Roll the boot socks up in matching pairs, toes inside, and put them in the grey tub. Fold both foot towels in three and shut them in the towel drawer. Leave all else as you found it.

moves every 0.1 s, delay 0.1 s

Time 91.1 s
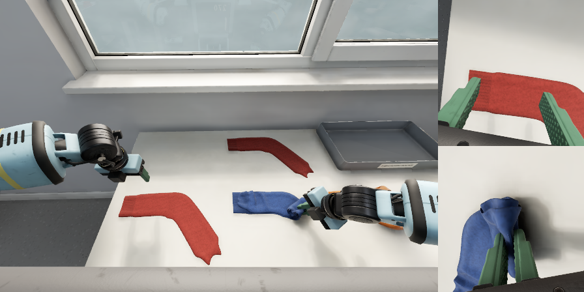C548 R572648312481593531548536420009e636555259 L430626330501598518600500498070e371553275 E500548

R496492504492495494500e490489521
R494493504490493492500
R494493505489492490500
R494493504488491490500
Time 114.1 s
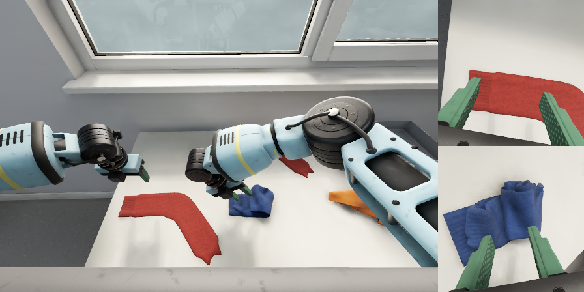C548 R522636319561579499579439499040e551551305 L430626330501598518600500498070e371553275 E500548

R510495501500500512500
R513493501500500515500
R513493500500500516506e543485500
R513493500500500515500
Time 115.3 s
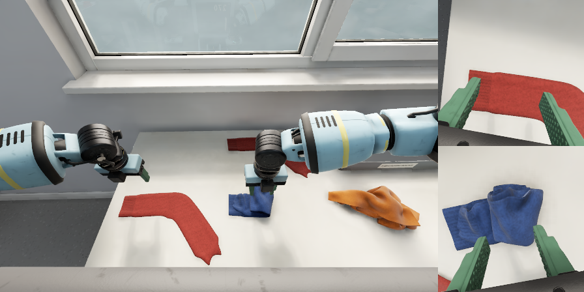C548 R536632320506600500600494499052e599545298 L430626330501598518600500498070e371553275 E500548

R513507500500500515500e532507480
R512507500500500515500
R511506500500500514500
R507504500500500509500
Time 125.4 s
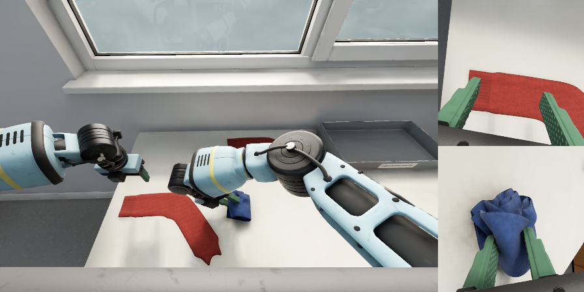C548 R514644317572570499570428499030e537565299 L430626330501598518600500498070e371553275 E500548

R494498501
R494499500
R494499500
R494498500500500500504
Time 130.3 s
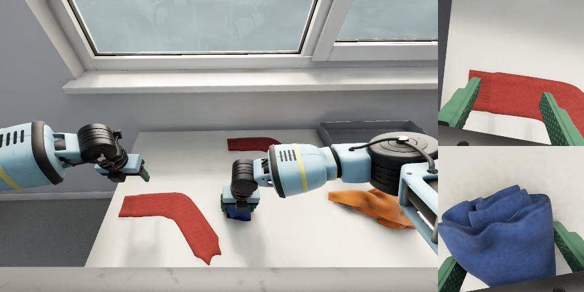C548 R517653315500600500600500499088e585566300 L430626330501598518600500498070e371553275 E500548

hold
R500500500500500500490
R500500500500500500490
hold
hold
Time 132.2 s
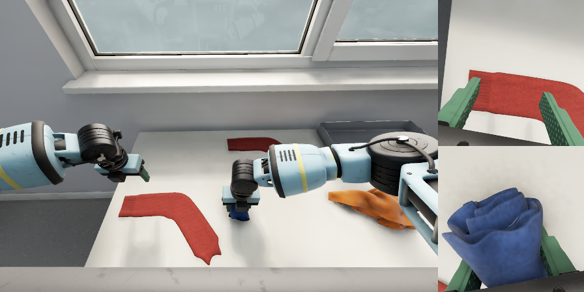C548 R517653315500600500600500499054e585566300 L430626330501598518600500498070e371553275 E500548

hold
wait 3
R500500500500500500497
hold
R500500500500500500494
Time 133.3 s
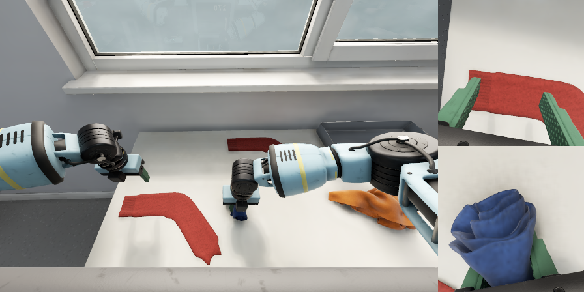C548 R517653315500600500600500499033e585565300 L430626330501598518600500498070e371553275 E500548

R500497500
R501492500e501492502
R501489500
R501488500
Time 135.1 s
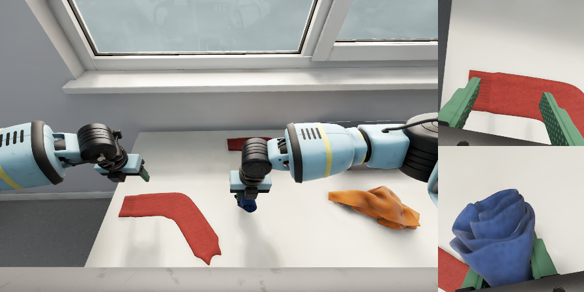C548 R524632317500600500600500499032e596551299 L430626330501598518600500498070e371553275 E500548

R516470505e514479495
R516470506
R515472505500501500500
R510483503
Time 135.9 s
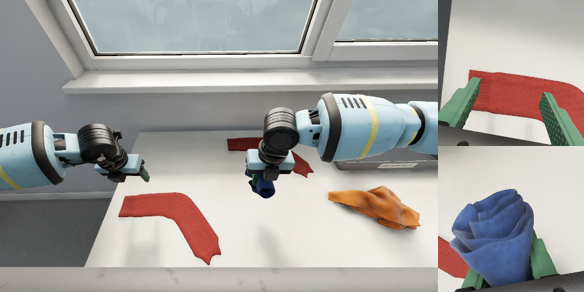C548 R532616319500600500600500498032e603543295 L430626330501598518600500498070e371553275 E500548

hold
B501498500
B502493500
B503488500
B505484500
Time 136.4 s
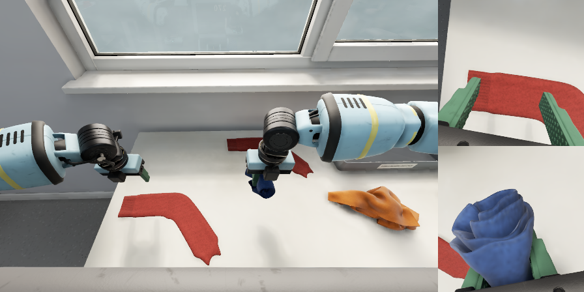C548 R533616319500600500600500498032e605543296 L431626330501598518600500498070e372553276 E500548

B507480500
B508476500
B509472500
B510469499
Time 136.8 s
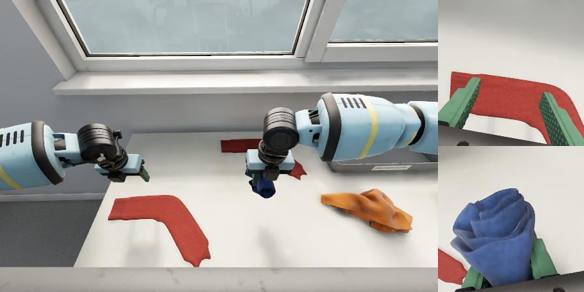C548 R533616319500600500600500498032e605543296 L431626330501598518600500498070e373553276 E500548

B510467499
B511465500
B511464500
B512463500
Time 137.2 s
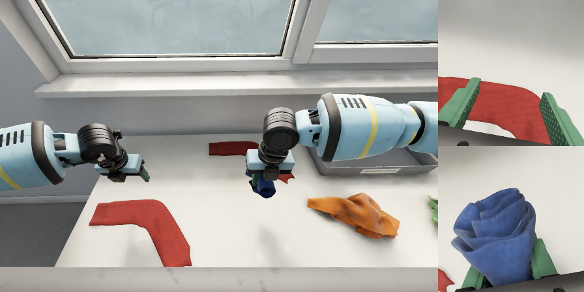C548 R532616319500600500600500498032e605543296 L430626330501598518600500498070e373553276 E500548

B512463499
B512463500
B511464500
B511465500
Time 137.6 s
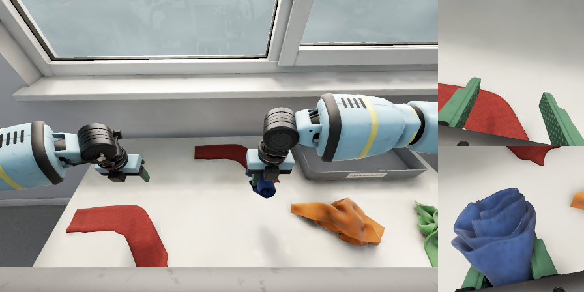C548 R532616319500600500600500498032e605543296 L430626330501598518600500498070e373553276 E500548

B510468499
B509471499
B508474500
B508477500
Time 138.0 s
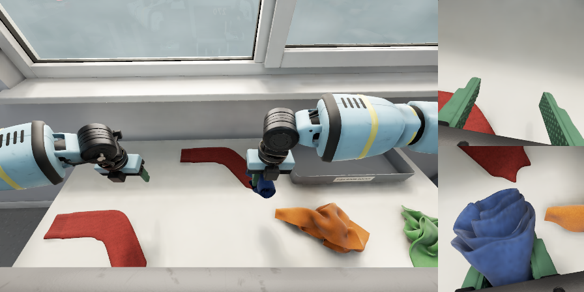C548 R532616319500600500600500498032e603543295 L430626330500598518600500498070e370553275 E500548

B506481500
B505485500
B503490500
B502495500
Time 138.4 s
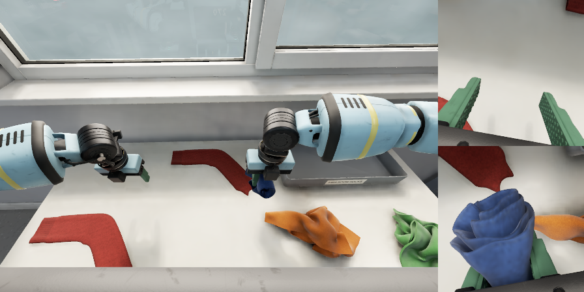C548 R532616319500600500600500498032e603543295 L430626330500598518600500498070e370553275 E500548

hold
hold
hold
hold
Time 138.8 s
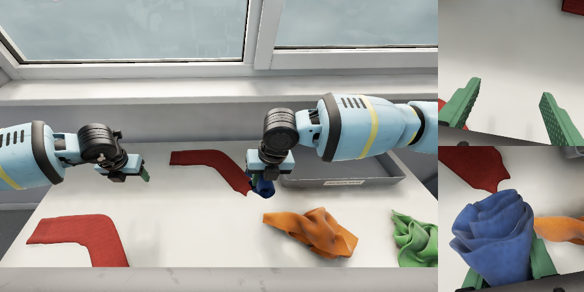C548 R533616319500600500600500498032e603543295 L430626330501598518600500498070e371553275 E500548

hold
R514501507500502500500 L503500505
R527501513500504500500 L506501510500500500497
R534501516500505500500 L508501513
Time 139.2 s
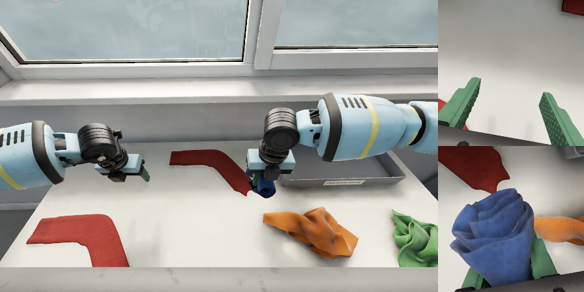C548 R535616320500600500600500497032e605543295 L431626331501598518600500498070e371553276 E500548

R534501516500505500500 L508501513501500500500
R533501516500505500500 L507501512
R532501516500505500500 L507501512
R532502516500505500500e514497489 L507501512
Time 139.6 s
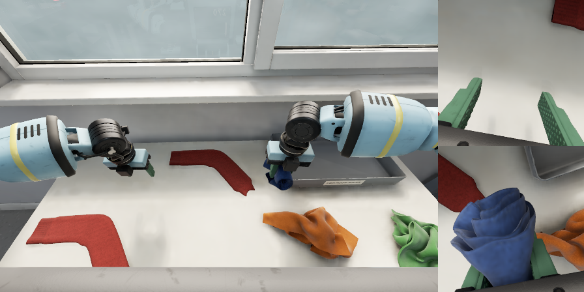C548 R549616327500600499599500489032e613544289 L434627336501598518600500498067e375554280 E500548

R533502516500505499500 L507501512
R533501516501505499500 L507501512501499500500
R532501516501505500500 L507500512501499500497
R532501516500505500500 L507501512
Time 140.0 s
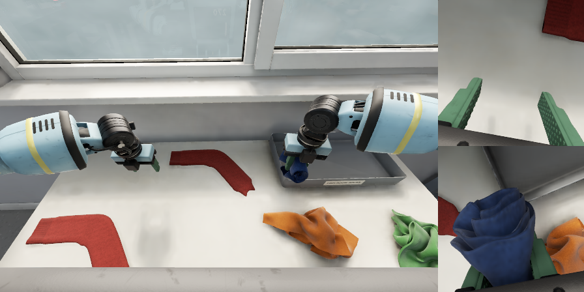C548 R563617334500600500598500482032e619543284 L437627342501598519600500499067e379555284 E500548

R533501516500505500500 L507501513
R532501516500505500500 L507501512
R533501516500505500500e504499496 L507501512501500500500
R532501516500505500500 L507501512
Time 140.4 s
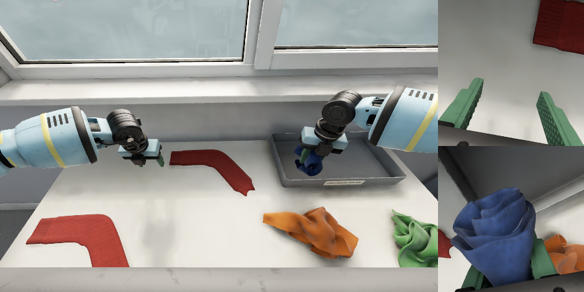C548 R579617341500600499596500474032e623544280 L441627348500598519600500499064e384556288 E500548

R533501516501505499500 L506501513501500500497
R533502516500505499500 L507501512
R533502516500506500500 L507501512
R532501516500505500500 L507501512
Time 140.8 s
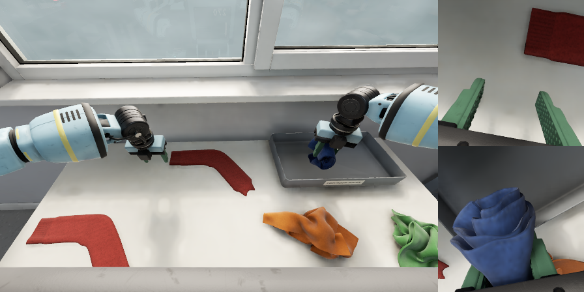C548 R594618348500600499594500466032e623545280 L444628353500598520600500499061e389557292 E500548

R532502515501505500500 L507501512
R527509512501506500500e496503505 L507501512501499500500
R522516509500506499500 L507501512
R520518508500506499500 L507501513
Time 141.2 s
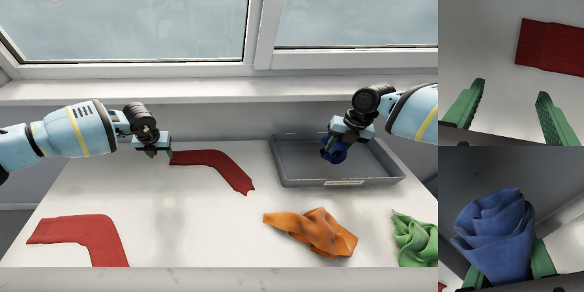C548 R607621354500600500591500458032e621547281 L447628358500598521600500500061e394557295 E500548

R519519508500506500500 L507502512
R520519508501506500500 L507504511
R518519507501506500500 L507506510
R512519504 L506507509
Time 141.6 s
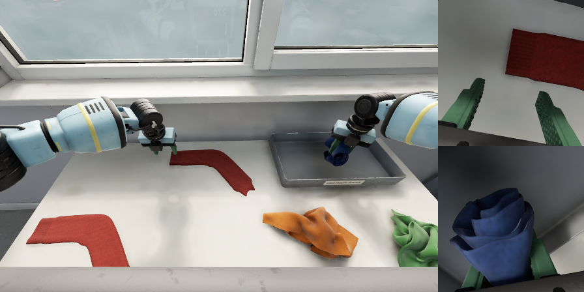C548 R615629357500600500587500450032e618553284 L450630363500598521600500500061e399559297 E500548

R504519501 L507508509
R500519500500500499500 L507508510
R500518500 L508507510
R499518500 L508507509
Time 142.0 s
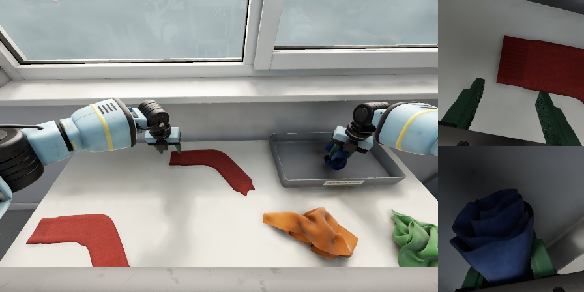C548 R617636358500600500586500449032e616556285 L453633367500598520600500500061e403560299 E500548

R500518500 L507508509
R500519500 L507508509
R500519500 L508507509
R500519500 L507507510
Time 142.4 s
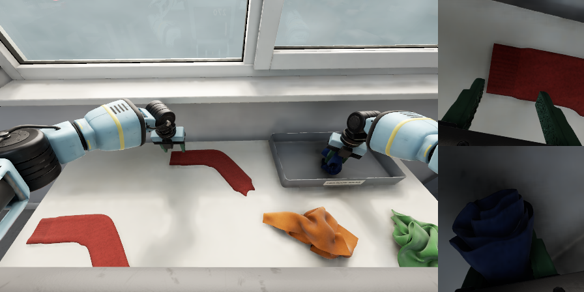C548 R617644358500600500586500449032e613561286 L456636371500598520600500500061e410563301 E500548

R500517500 L507507510
R500510500 L504504506
hold
L500500500
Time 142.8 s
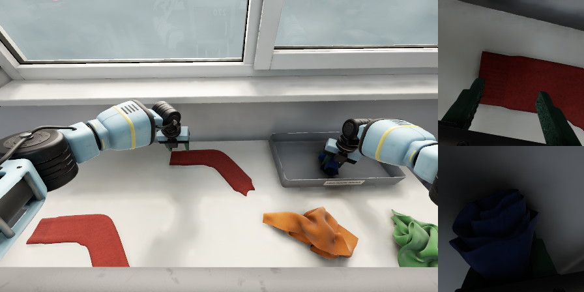C548 R617651358500600500586500449032e610565287 L459639375500598520600500500061e416564302 E500548

hold
R500501500500500500509
hold
R500500500500500500512
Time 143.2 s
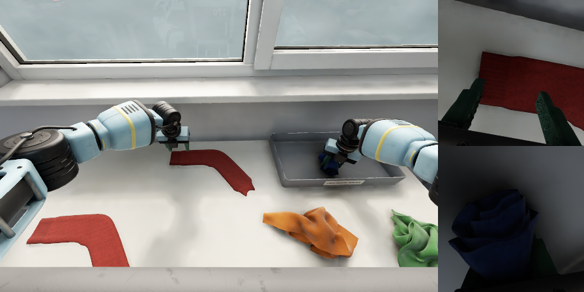C548 R617651358500600500586500449041e610566287 L459639375500598521600500500061e416564302 E500548

hold
R500498500500500500509
hold
R500499500500500500514
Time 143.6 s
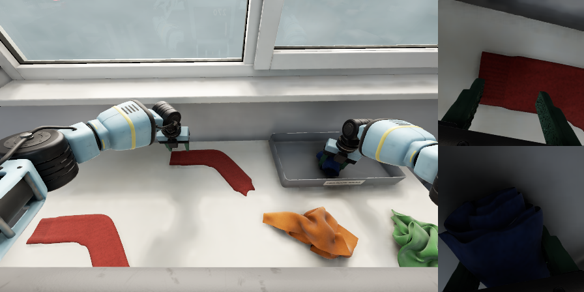C548 R617651358500600500586500449060e610565287 L459639375500598521600500500061e416564302 E500548

hold
hold
hold
R500499500500500500514
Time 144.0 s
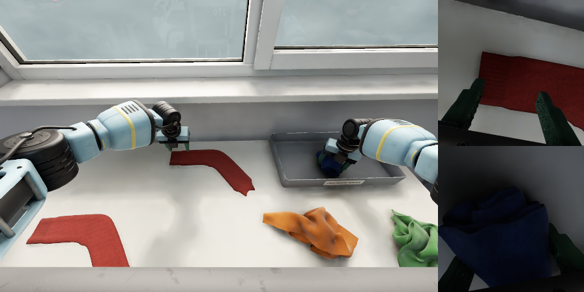C548 R617651358500600500586500449074e611565287 L459639375500598521600500500061e416564302 E500548

hold
R500500500
hold
R500501500500500500514
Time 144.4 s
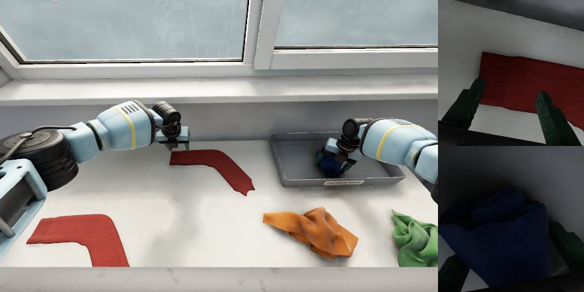C548 R617650358500600500586500449088e611565287 L459639375500598521600500500061e416564302 E500548

hold
hold
hold
R500498500
R499489499500501500500e506489499
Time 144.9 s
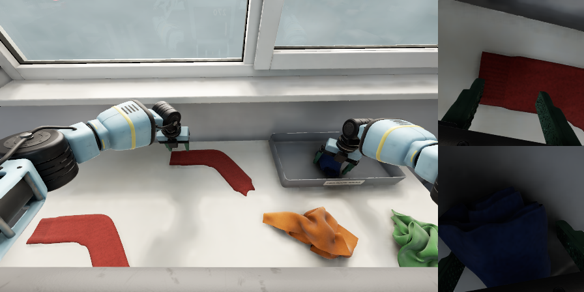C548 R617650358500600500586500449102e611565287 L459639375500598521600500500061e416564302 E500548

R498479498e512482497
R497474498500502500500
R497475498
R497474498500502500500
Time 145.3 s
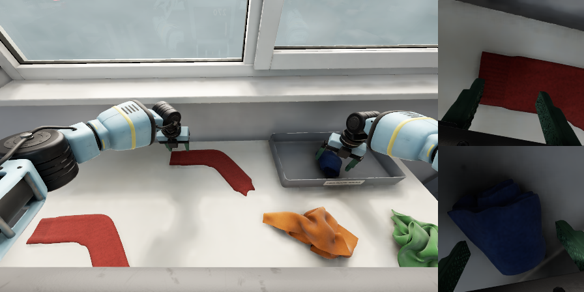C548 R616640357500600500585500447102e616558285 L459639374500598521600500500061e416564302 E500548

R497475498
R497475498500501501500
R498477498499502500500
R499486499
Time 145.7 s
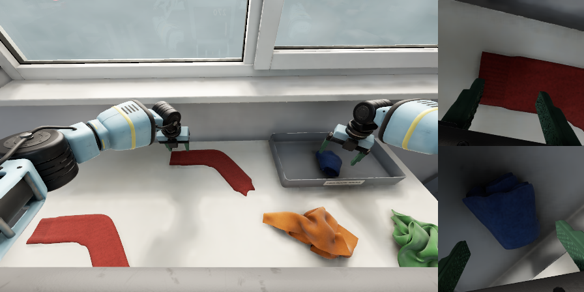C548 R615630356500600500583500444102e620552282 L459639375500598521600500500061e416564302 E500548

R499495500500500500500
hold
hold
R486499496500502501493 L500501500500500501497
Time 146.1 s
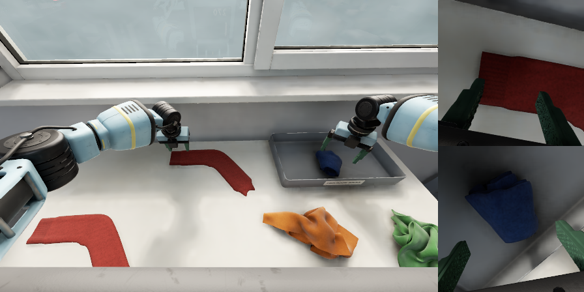C548 R615628356500600500583500444102e620552282 L459639374500598521600500500061e416564302 E500548

R471497493500504501486e502493499 L499502500
R466496492500505500500 L498503500
R467496492500505500493 L498503500
R467498492499504500500 L498503500
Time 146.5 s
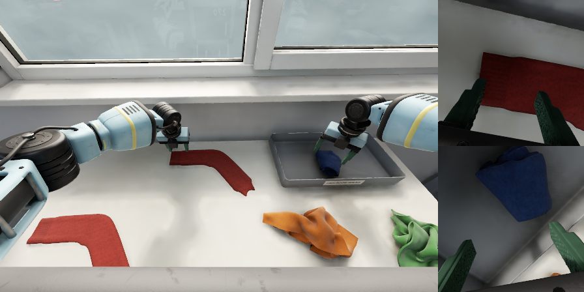C548 R603627353500600500580500439082e621549282 L458640375499598521600501500058e416565302 E500548

R467497492500504500493 L499502500
R467497492500505500500 L498503500
R466496492500505501493e495495506 L498503500500500500497
R466496492500504501500e493494508 L499503500
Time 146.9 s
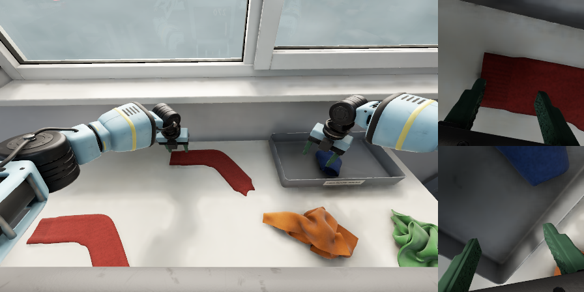C548 R587626350500600500575500433067e619548283 L457641375499598521600501500055e416565302 E500548

R467497492499504500493 L499503500
R467497492499505500500 L499502500
R467498492500505500500 L498503500
R469502493500504500500 L498503501
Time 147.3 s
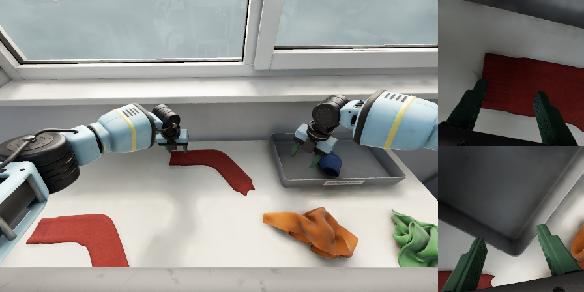C548 R572624346500600500570500428060e616547287 L457642374499598521600501500055e416566302 E500548

R470507494500503501496 L499503500500499500497
R470509495500503501500 L499502500
R471509495500503500500e485502511 L499502500
R470509494500503500500e483502511 L498503500
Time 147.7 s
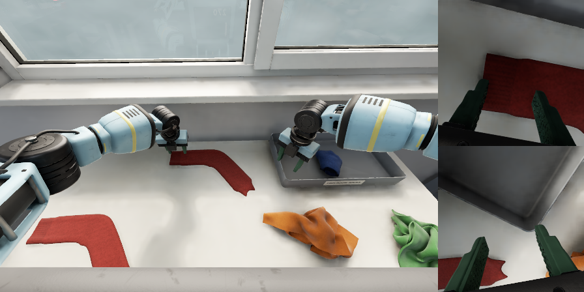C548 R561627344499600500567501425056e612549290 L456643375499598521600501501052e416566302 E500548

R470509494500503500496e483504510 L498503500
R470508495500504500500e483505510 L499502501
R471510494500504500500e482506510 L499504500500500500497
R471508495500503500500 L499503500
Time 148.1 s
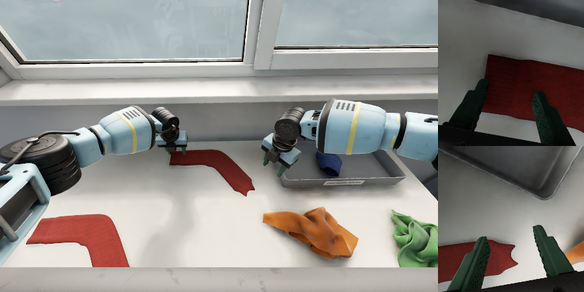C548 R548631342500600500562500422052e604550294 L456644375499598520600500501052e416567302 E500548

R471507495500503500496 L498501500
R471510494499503500500 L498504499
R471509494500503501500 L498503500
R471508495500503501500 L499503501
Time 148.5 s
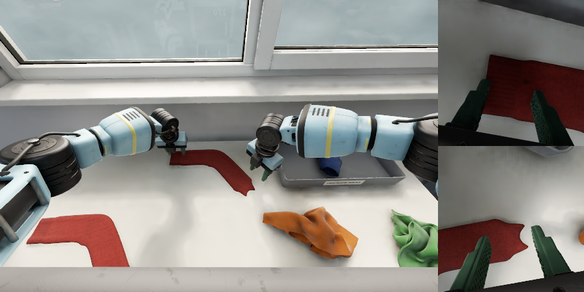C548 R534636340500600500558500419048e594554299 L455646375499598521600500501049e416568301 E500548

R472510495500503500500 L499503500
R483515497e484507505 L499503500500500500497
R494519498500501500497e492508501 L498502500
R500521500500500500497e495511499 L499502500
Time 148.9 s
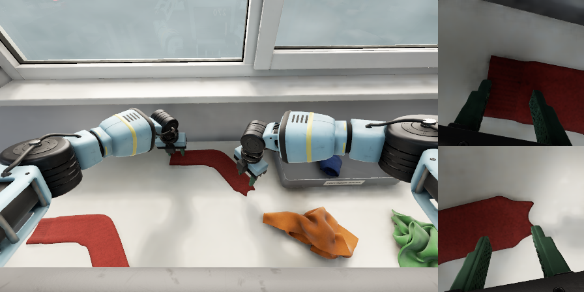C548 R526641338500600500556500417048e588557301 L455647375499598521600500501046e417568301 E500548

R500520500e496511499 L499502500
R500514499e498507499
hold
R500498501 L500498501
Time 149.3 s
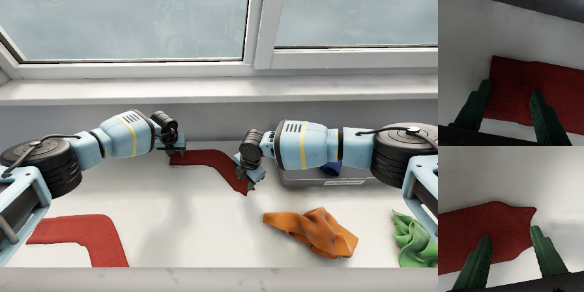C548 R526647338500600500556500417045e586561301 L454647375499598521600501501046e416569301 E500548

hold
hold
hold
R499504501 L500503501500499500500
R499508501 L500506501
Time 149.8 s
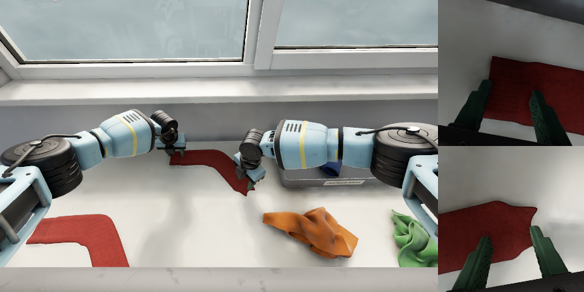C548 R526647338500600500556500417045e585561301 L454648375499598521600501501046e416569301 E500548

R499509501 L501507501
R498509501 L501507501
R498509501 L501507501
R498509500 L500507500
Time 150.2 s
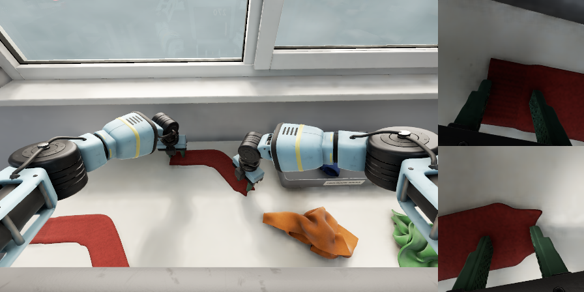C548 R525652339500600500556500417045e584563301 L454651375499598521600501502046e418570301 E500548

R499505500501501500500 L500504500
hold
R500503500500500500500
hold
hold
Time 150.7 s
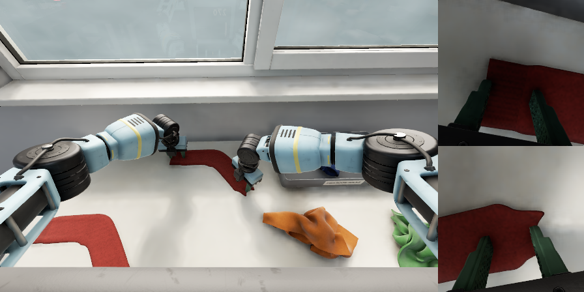C548 R525653339500600501556501417045e583564301 L454652376499598521600500502046e419571301 E500548

R501502500
R500502500499500500494 L500502500500500500492
R500502501 L501502500
R499502502500500500490 L502502501500500500494
R499502503 L503502501
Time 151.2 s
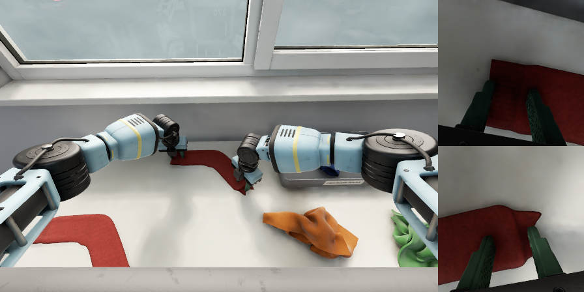C548 R524653340499600501556501417034e583565301 L455652376499598521600500502033e420571301 E500548

R498502503500500500492 L504502500500500500493
R498502503 L505502500
R498502502499500500494 L504502500500500500494
R498502503 L504502500
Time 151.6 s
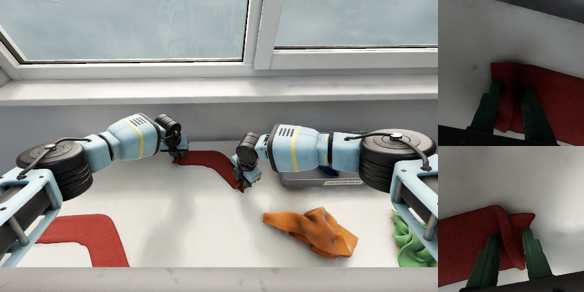C548 R524653341499600500556501417020e581565301 L456652376499598521600500502020e421571301 E500548

R498502503500500499493 L504502500500500500493
R498502503 L505502500
R499502503500500500495 L504502500500500500495
R499502503 L504502500
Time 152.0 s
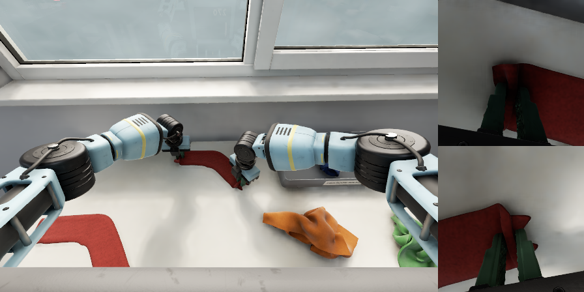C548 R523653342500600501556501417007e580565302 L458652376499598521600500502008e422571302 E500548

R499502502 L503502500
R499502502
R499502501 L501502500
hold
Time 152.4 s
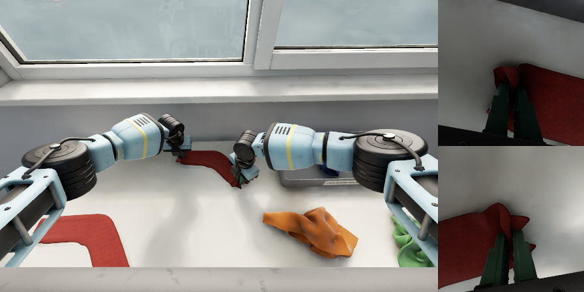C548 R522653343500600501556501417007e579565302 L459652376499598521600500502008e423571302 E500548

R500502500500500500497 L501502500500500500497
hold
hold
R500502500499500500503 L500502500499500500503
